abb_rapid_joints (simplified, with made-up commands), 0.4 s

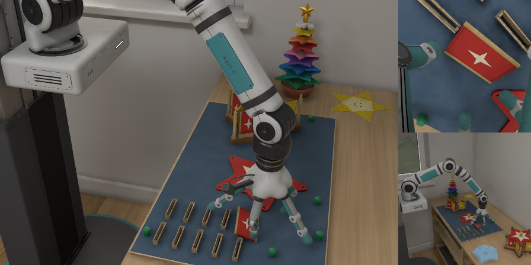R joints 19 57 84 0 39 -97, 630 -194 810, -1 0 -100, 21 98 0, 97, tips 0 -56 146, 112 -36 130, 33 46 146, -33 46 146, -111 -36 131. Torso joints 725. Base. Camera 691 -1012 1561, -21 81 -54, 97 25 0
MoveAbsJ [18.8,57.0,84.0,0.0,39.4,-96.5], v10, fine, tool0;
g_MoveTo 97.0;
Set_thumb [0.0,-56.5,146.3];
Set_index [111.8,-36.3,130.2];
Set_middle [33.4,45.7,146.4];
Set_ring [-33.0,45.8,146.2];
Set_little [-110.9,-35.5,131.1];
Set_torso [724.7];
Set_base [0.0,0.0,0.0];

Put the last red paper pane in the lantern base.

MoveAbsJ [19.1,54.9,86.2,-0.1,39.3,-100.6], v40, fine, tool0;
g_MoveTo 97.5;
Set_thumb [0.0,-56.7,146.3];
Set_index [112.3,-36.5,129.9];
Set_middle [33.1,46.1,146.4];
Set_ring [-33.1,46.1,146.2];
Set_little [-114.2,-36.5,127.7];
